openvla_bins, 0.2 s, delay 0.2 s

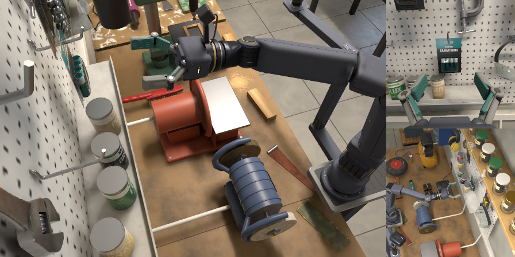R -104 -121 579, -94 15 -30, -30 -79 54, 96. Camera 1929, -4 -56 -83

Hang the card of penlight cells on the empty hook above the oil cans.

118 132 127 127 123 131 210
